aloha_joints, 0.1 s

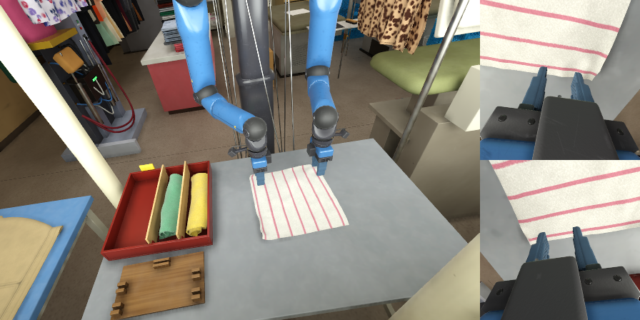R joints -25 -14 108 0 -94 -61, 324 -102 63, 0 0 -100, 100 -8 0, 40. L joints -20 -13 107 0 -94 -75, 340 123 64, 0 0 -100, -100 7 0, 40. Torso joints 797. Base. Camera 931 -216 708, -75 6 -66, 18 98 -12
[-0.342, -0.222, 1.872, -0.003, -1.649, -1.300, 0.43, -0.433, -0.244, 1.890, 0.002, -1.641, -1.061, 0.42, 0.797, 0.000, 0.000, 0.000]

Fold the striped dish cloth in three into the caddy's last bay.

[-0.345, -0.196, 1.751, -0.002, -1.553, -1.282, 0.43, -0.413, -0.208, 1.761, -0.004, -1.559, -1.099, 0.42, 0.797, 0.000, 0.000, 0.000]
